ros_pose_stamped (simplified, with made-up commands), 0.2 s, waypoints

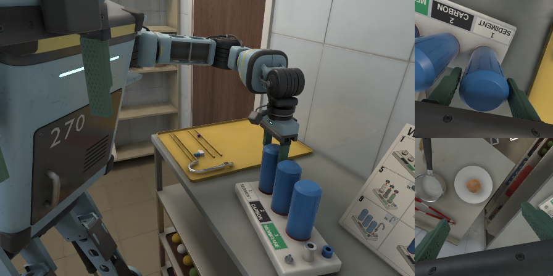R 320 -290 431, 0 0 -100, 0 100 0, 110. L 479 260 137, 0 0 -100, -59 81 0, 67. Base. Camera 500 -466 536, -25 86 -44, 95 30 4
right_pose: {position: {x: 0.3198, y: -0.2903, z: 0.4312}, orientation: {x: 0.000, y: -1.000, z: -0.001, w: 0.000}}
right_gripper: {position: 0.1100}
left_pose: {position: {x: 0.4789, y: 0.2603, z: 0.1367}, orientation: {x: -0.311, y: 0.951, z: 0.001, w: 0.002}}
left_gripper: {position: 0.0669}
base: {forward: 0.0000, left: 0.0000, turn_left: 0.000}

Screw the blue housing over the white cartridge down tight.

right_pose: {position: {x: 0.3198, y: -0.2904, z: 0.4312}, orientation: {x: 0.000, y: -1.000, z: -0.001, w: 0.000}}
left_pose: {position: {x: 0.4788, y: 0.2603, z: 0.1370}, orientation: {x: -0.517, y: 0.856, z: 0.002, w: 0.002}}
base: {forward: -0.0001, left: 0.0000, turn_left: 0.000}
